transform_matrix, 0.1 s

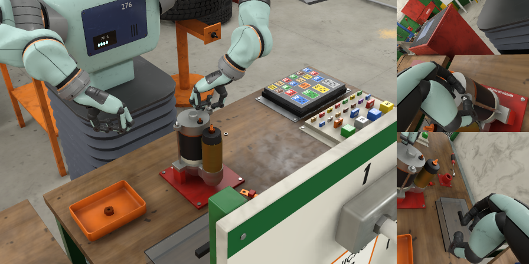R 447 -220 252, 1 0 -100, 76 65 1, 6, tips 14 26 91, 15 53 92, 5 36 62. L 420 43 179, 0 0 -100, 50 86 0, 7, tips 15 -25 91, 15 -52 92, 5 -37 57. Base. Camera 1133 -520 795, -64 48 -60, 62 79 -3
right matrix: -0.648 0.761 0.006 0.447 0.761 0.648 0.003 -0.220 -0.002 0.006 -1.000 0.252; gripper: 0.006; thumb: 0.014 0.026 0.091; index: 0.015 0.053 0.092; middle: 0.005 0.036 0.062
left matrix: -0.863 0.504 -0.001 0.420 0.504 0.863 -0.002 0.043 0.000 -0.002 -1.000 0.179; gripper: 0.007; thumb: 0.015 -0.025 0.091; index: 0.015 -0.052 0.092; middle: 0.005 -0.037 0.057
base: 0.000 0.000 0.000

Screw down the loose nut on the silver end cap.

right matrix: -0.648 0.761 0.006 0.446 0.761 0.648 0.002 -0.220 -0.003 0.006 -1.000 0.252; index: 0.015 0.052 0.092; middle: 0.005 0.037 0.062
left matrix: -0.990 0.144 -0.001 0.420 0.144 0.990 -0.001 0.045 0.001 -0.001 -1.000 0.178; gripper: 0.006; thumb: 0.015 -0.026 0.091; index: 0.014 -0.052 0.092; middle: 0.005 -0.037 0.061
